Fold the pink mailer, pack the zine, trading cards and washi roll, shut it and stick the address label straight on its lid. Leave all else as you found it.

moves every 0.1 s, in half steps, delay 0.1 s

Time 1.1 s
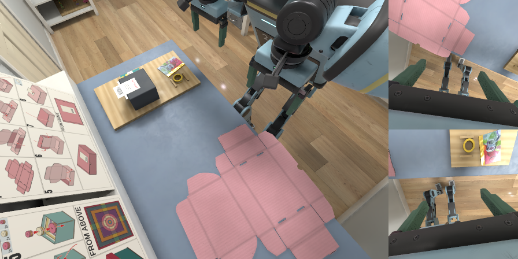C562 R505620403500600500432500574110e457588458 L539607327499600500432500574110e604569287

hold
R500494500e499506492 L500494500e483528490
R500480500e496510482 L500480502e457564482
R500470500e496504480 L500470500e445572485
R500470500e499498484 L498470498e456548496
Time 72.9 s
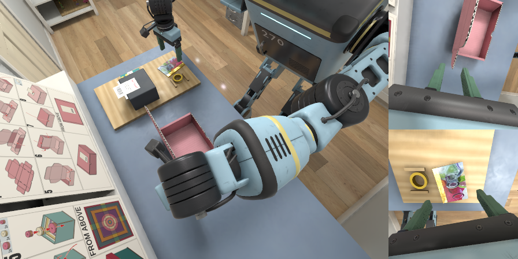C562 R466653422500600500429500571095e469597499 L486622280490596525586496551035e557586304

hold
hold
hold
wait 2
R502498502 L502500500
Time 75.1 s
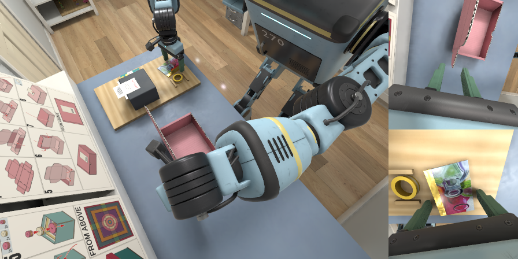C562 R467668422500600500430500572094e469601498 L486622279489596524586496551035e558586303

hold
hold
hold
hold
R498478502
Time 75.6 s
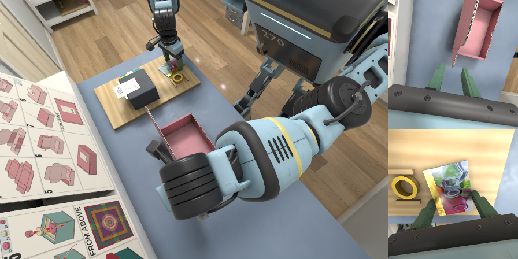C562 R467668422500600500430500571075e469601498 L486622279490596524586496551035e558586303

R498436502502500500490
R500406496500502500500 L500498500
R501400490500506500500e495472491 Le498498500
R505418466500508500500
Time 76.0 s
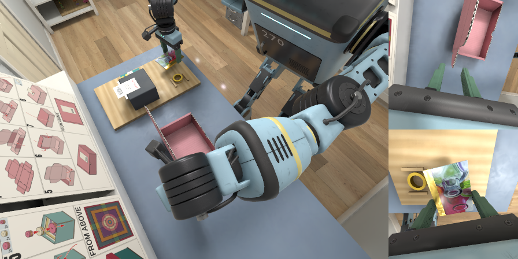C562 R467654421500600500431500572075e469599499 L486622279490596524586496551035e558586303

R512452433502508500500
R518482409502510500500
R520500397500510500500e454476393 Le500502500
R522508398498510500500e462480394
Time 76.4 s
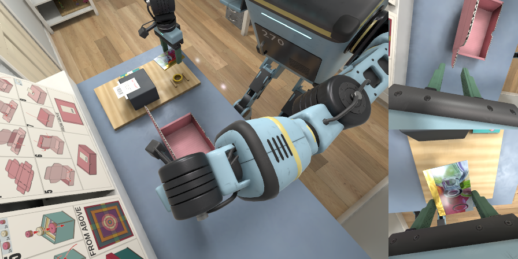C562 R470645406500600501436499577075e461593485 L486622279490596524586496551035e558586303

R521508400498510500500e472486393
R519508399498510500500e480488392
R519510399498510500500e488492392
R520508397498510500500e494496393
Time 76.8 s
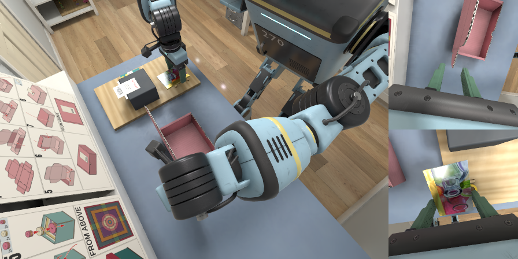C562 R475646384500600501443499582075e455589460 L486622279490596524586496551035e557587303

R521508400498510500500e502496396
R521508400498510500500
R519508399500510500500
R519508399
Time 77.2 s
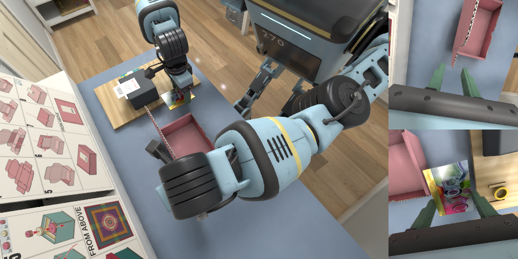C562 R479648361500600501449499586075e455588437 L486622279490596524586496551035e557586303

R519508399498502502500
R519508401
R519510399e543504408
R517510399
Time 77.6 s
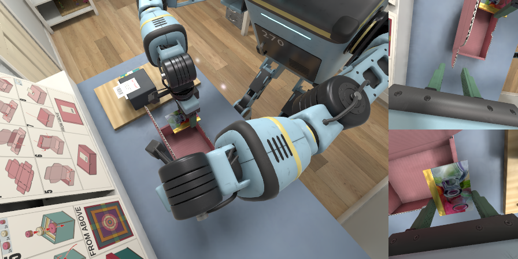C562 R484650339500600501451499587075e462590415 L486622279490596524586496551035e557586303

R517508399
R515508423
R505502464
hold
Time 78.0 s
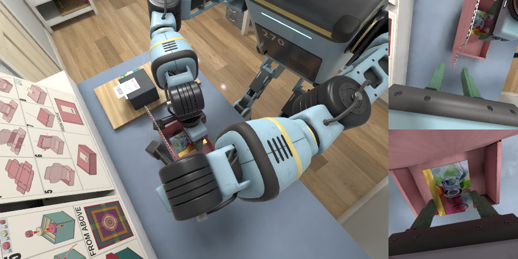C562 R488651321500600501451499587075e473592397 L486622279490596524586496551035e558586303

hold
hold
hold
R500532496
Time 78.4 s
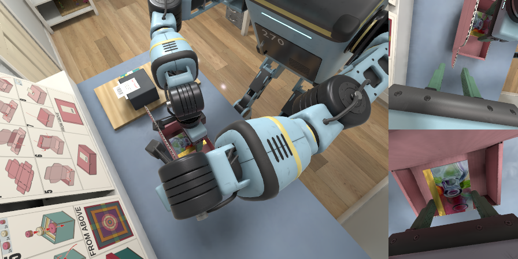C562 R487651321500600500451500587075e473592396 L486622279490596524586496551035e558586303

R499566494
R498580496500500498500e505536490
R498572500e502532496
R502550500
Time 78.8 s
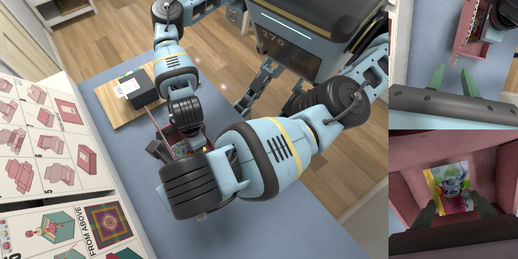C562 R487665320500600501451500587075e474598395 L486622279490596524586496551035e558586303

R502528500
R500514500
R500508500
hold
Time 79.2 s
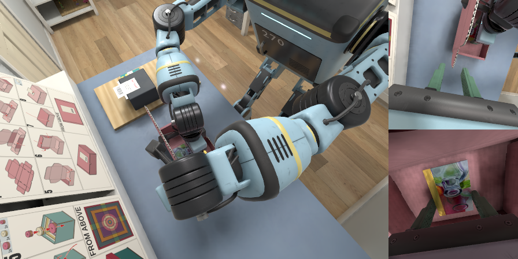C562 R487671320500600500451500587075e475603394 L486622279490596524586496551035e558586303

hold
R500500500500500500512
hold
hold
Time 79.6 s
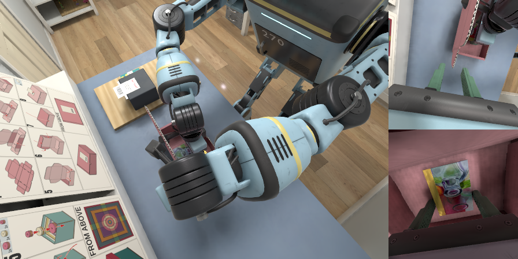C562 R487671320500600500451500587086e475603394 L486622279490596524586496551035e558586303

hold
R500494500
R502458502
R501418506
R494406520e484444519
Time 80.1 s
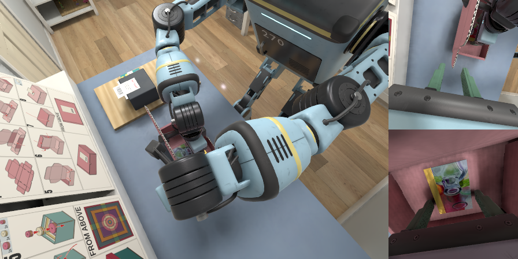C562 R487667320500600500451500587087e474601395 L486622279490596524586496551035e558586303

R483416537
R466442559
R453470578502502500522
R446482585502510498500
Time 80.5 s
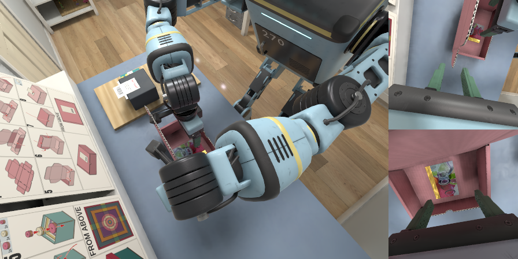C562 R485650326500600500451500587087e468591403 L486622279489596524586496551035e558586303

R446484585500520498500e460484585
R446486587500536500500
R448486588502548500500
R446488585502554500500
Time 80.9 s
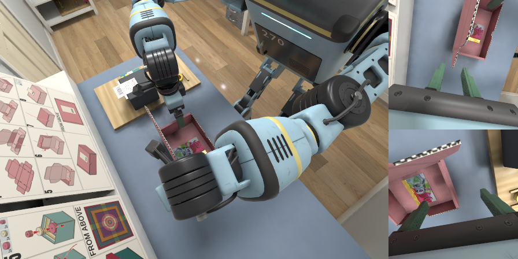C562 R473646344500600500461500592109e459588423 L486622279489596524586496551035e558586303

R442486583500556500500
R438492581500556500500e488494583 Le500502500
R435496578502556500500e495492580
R433498576502556500500
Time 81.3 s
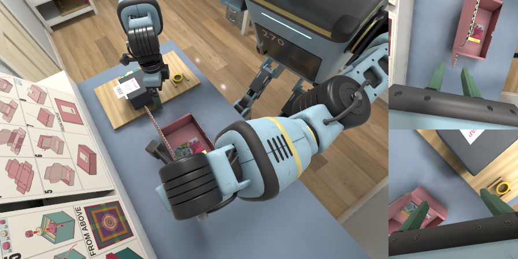C562 R459643365500600500507500600109e455587442 L486622279489596524586496551035e558586303

R431498576500554500500
R429500576500554500500
R429500576502556500500
R431500574502556500500e509500555
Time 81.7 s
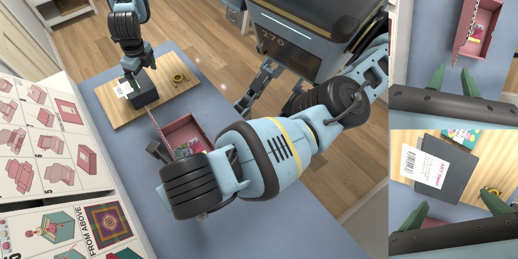C562 R444643382500600500547500588109e455588458 L486622279490596524586496551035e558586303

R431500574500556502500
R431502574500554502500
R433510572500550500500
R449538556502532500500
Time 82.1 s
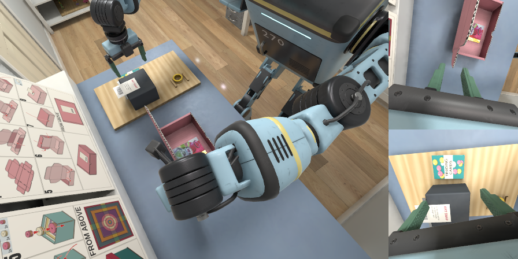C562 R431643396500600500576500565109e457589470 L486622279489596524586496551035e558586303

R469562535502512500500
R487548515
R496516504500500502500
hold
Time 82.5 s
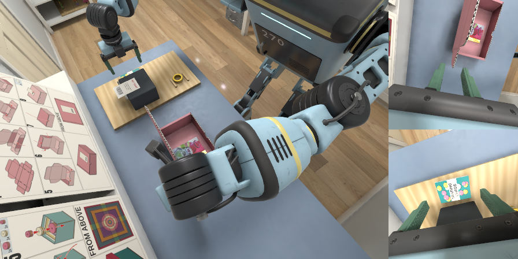C562 R421653407501600500588499548109e457594474 L486622279490596524586496551035e558586303

hold
hold
R502524498e500500500
R504546496500502500500
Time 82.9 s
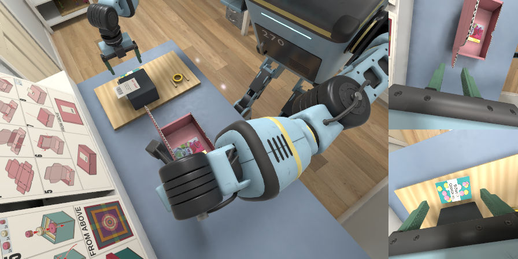C562 R421653407500600500588500548109e457594474 L486622279490596524586496551035e558586303

R506554497
R506552497498502500500
R504542498
R500528500
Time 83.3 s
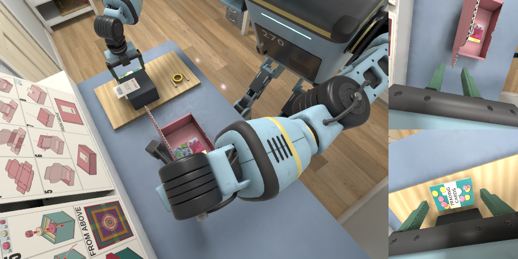C562 R422662406500600500588500547109e457596474 L486622279490596524586496551035e557586303

R500516500
R500510500
hold
hold
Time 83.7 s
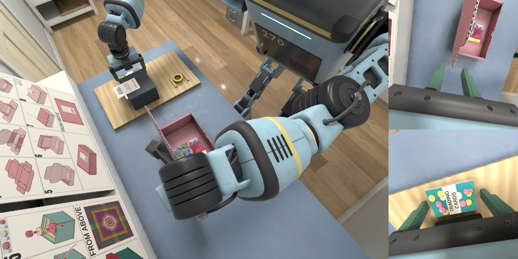C562 R422668406500600499589500547109e457598473 L486622279490596524586496551035e557586303

R500502500500500500473
hold
hold
hold
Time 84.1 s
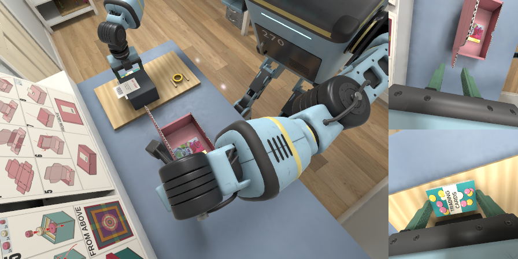C562 R422668406500600500589500546088e457598473 L486622279490596524586496551035e557586303

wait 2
R498478500500500500490
R498438500
R502408496500492500500e502464504
R507400495502480500500
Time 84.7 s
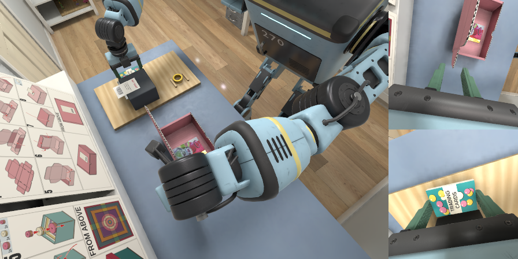C562 R422662406500600499589500547088e457596474 L486622279490596524586496551035e557586303

R522416480502464500500
R544446458500450500500
R564472440500442498500
R573490432500440498500
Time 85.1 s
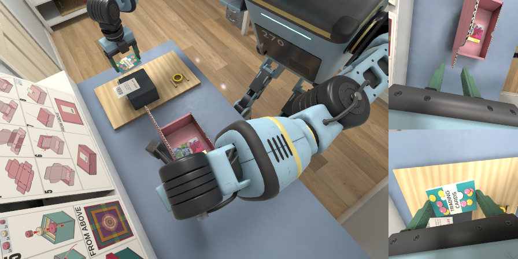C562 R427644401500600500574501568088e457590472 L486622279490596524586496551035e557586303

R573498432500440500500e492486455
R573502432500440500500
R575500431500440498500
R575500431500442498500
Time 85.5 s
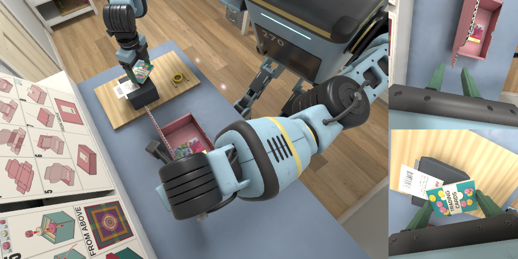C562 R443643387500600500535500594088e455588462 L486622279490596524586496551035e557586303

R575500433498440500500
R573500430498440500500e500490434
R567504428500440500500
R560506421500440500500
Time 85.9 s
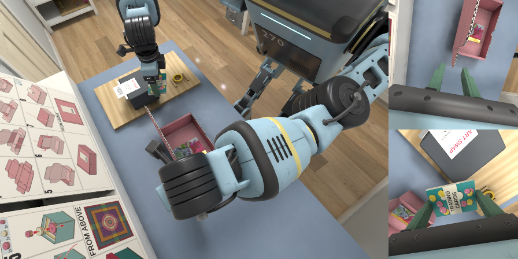C562 R460643372500600500490500600088e454587448 L486622279490596524586496551035e557586303

R550510414500448498500
R541514409500464498500
R535516407498480500500e525504406
R535516407498492502500
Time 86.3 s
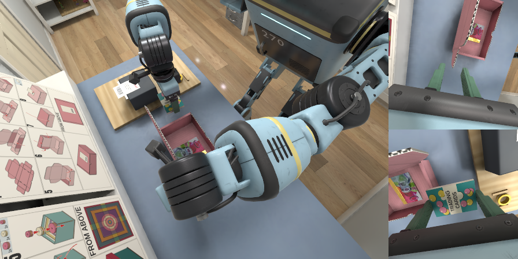C562 R470645356501600501456499590088e457588428 L486622279490596524586496551035e557586303

R533514407
R533516407
R535516407
R535516407e558512415
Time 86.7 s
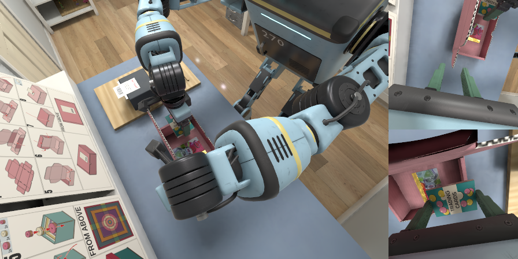C562 R478649332500600501450500587088e465590408 L486622279490596524586496551035e557586303

R527512428e550506434
R511504467
hold
hold
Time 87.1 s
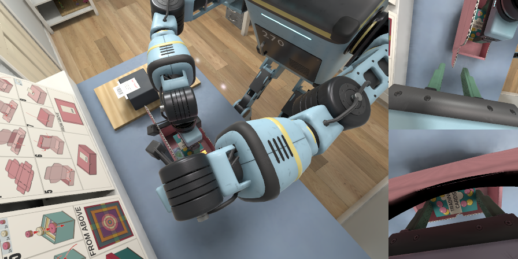C562 R484651318500600500451500587088e475592394 L486622279489596524586496551035e557586303

hold
hold
R500530498
R500560498
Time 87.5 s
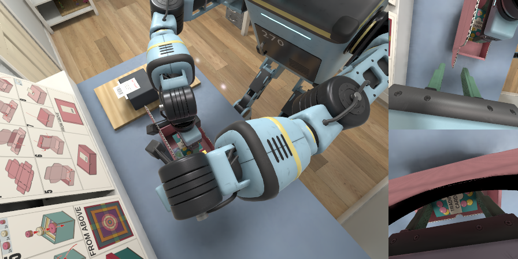C562 R484651318500600500451500587088e475592394 L486622279490596524586496551035e557586303

R500574498
R498568498
R500548500
R502528502
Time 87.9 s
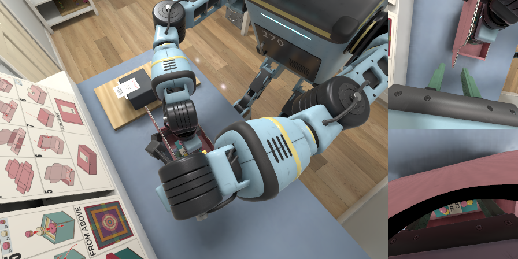C562 R484665317500600500451500587088e476600393 L486622279490596524586496551035e557586303

R500512500
R500508500
hold
hold
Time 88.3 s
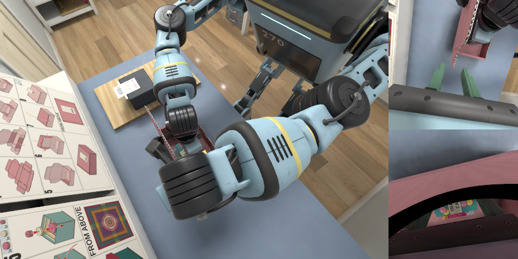C562 R484669318500600500451500587088e476603393 L486622279490596524586496551035e557586303

R500502500500500500513
hold
hold
hold
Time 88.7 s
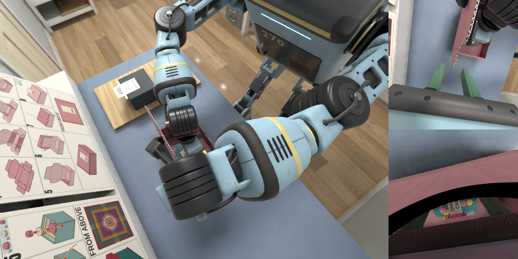C562 R484670318500600500451500587101e476603393 L486622279490596524586496551035e557586303

R500492500
R502456502e496468504
R503420508e491448507
R501414528
R497430552500500498460
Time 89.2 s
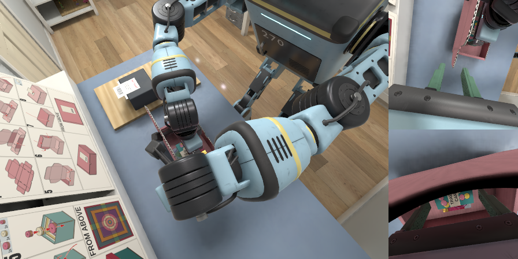C562 R484660318500600500451500587101e475597394 L486622279490596524586496551035e557586303

R489460575
R486486591
R485498599e452488590
R485500599502502500500e460488589
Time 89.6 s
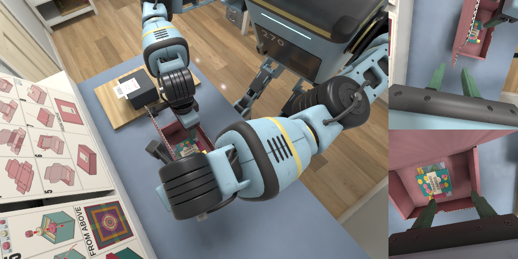C562 R482651334500600500451500587065e465591409 L486622279490596524586496551035e557586303

R485502599e465492591
R483500599500502498500
R483502601
R483500599502502500500
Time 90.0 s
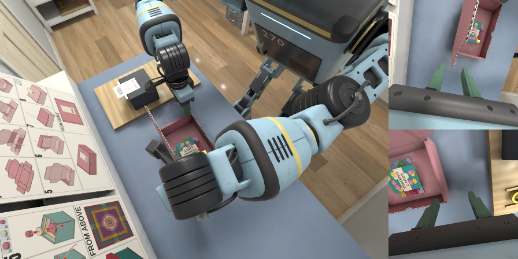C562 R479650353500600500452500588061e457589429 L486622279489596524586496551035e557586303

R485500599502502500500
R485500599e495498602
R483500599502502500500
R483502599
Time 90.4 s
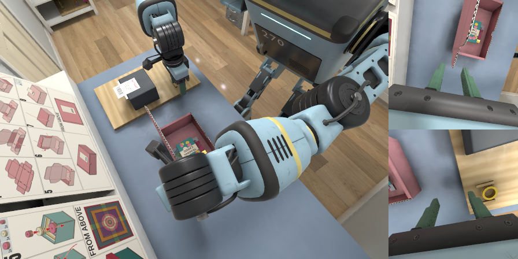C562 R475650377500600499453500588061e454590451 L486622279490596524586496551035e557587303

R485508593500502498500
R486516581
R491512549502500500500
hold
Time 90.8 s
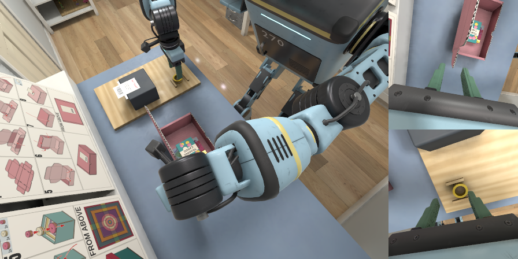C562 R472652397501600499454501589061e457593473 L486622279489596524586496551035e557587303

hold
hold
R504546504
R507586507500502500500e498528498
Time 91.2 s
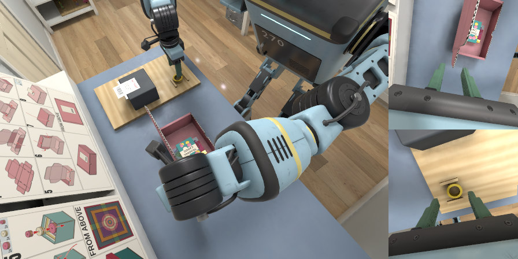C562 R472653399500600500454500589061e458593475 L486622279490596524586496551035e557587303

R508574505e498522496
R502538500e498510498
R500518500e498506498
R500506498
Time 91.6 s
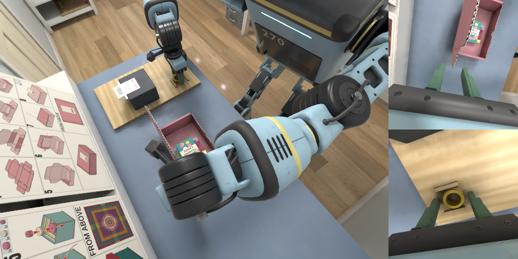C562 R473666400500600501455500589061e457598474 L486622279489596524586497551035e557586303

hold
hold
hold
R500502500500500500473
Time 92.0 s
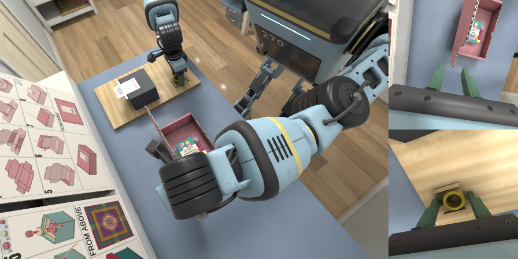C562 R473668400500600500455500589061e457598474 L486622279490596524586496551035e557587303

hold
hold
hold
R500492500
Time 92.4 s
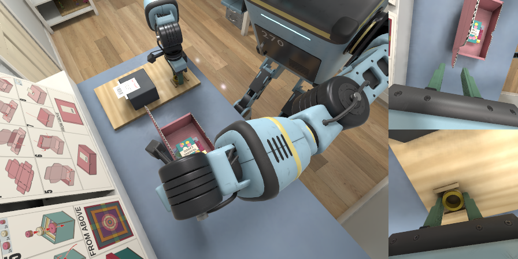C562 R473668400500600500455500589040e457598474 L486622279490596524586496551035e557587303

R498458500
R499424494500500500492
R505420470
R509440445500498500500
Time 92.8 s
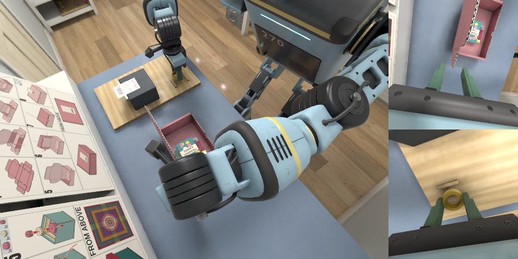C562 R472659399500600500455500589039e457595474 L486622279490596524586496551035e557587303

R509468421e484474416
R512490409500496500500e487480400
R515500405e494490395
R515502405e499494400
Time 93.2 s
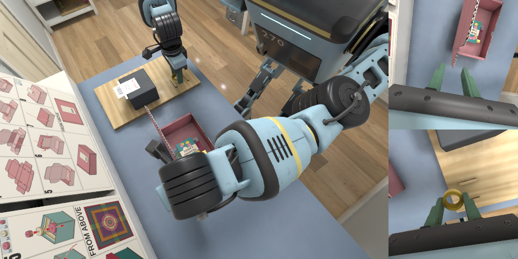C562 R475651384500600500453500588039e454590457 L486622279490596524586496551035e557586303

R513500403498498500500
R513502403
R513502405500498500500
R513500405
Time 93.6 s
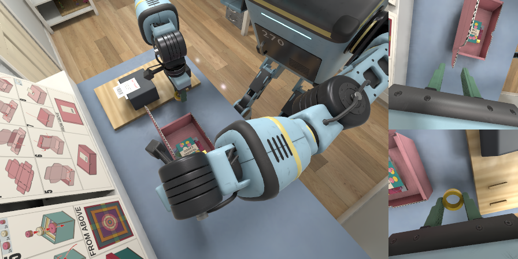C562 R477651365500600500452500588039e455589435 L486622279490596524586496551035e557586303

R513502405498498502500
R513502405e534498411
R513500405
R513500403
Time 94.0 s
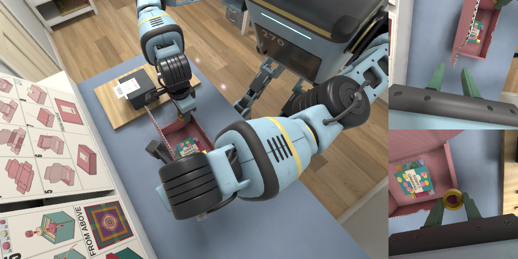C562 R481651341500600501451500587039e462590415 L486622279490596524586496551035e557586303

R513502405
R512502413
R507500444
hold
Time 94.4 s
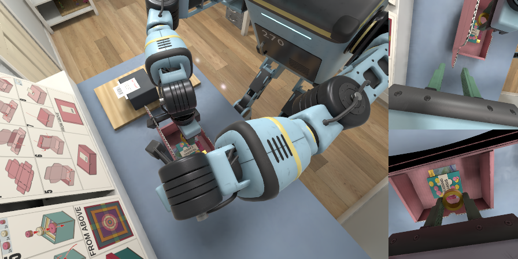C562 R484651321500600500451500587039e473592397 L486622279490596524586496551035e557586303

R498500500
hold
R500504500
R498526500
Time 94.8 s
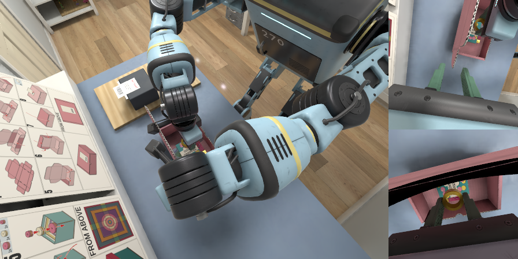C562 R484651319500600500451500587039e475593395 L486622280490596524586496551035e557586303

R498550502
R500560502500498498500e500526496
R500556500
R500542498500500500500
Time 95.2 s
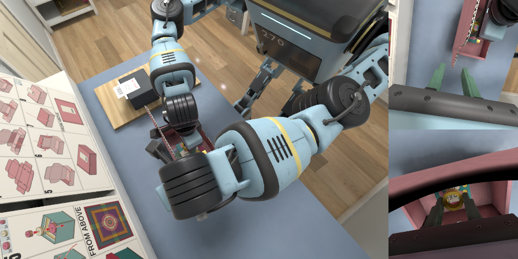C562 R484660319500600500450500587039e475597394 L486622279490596524586496551035e557586303

R502524500
R502512500
R500508500
hold
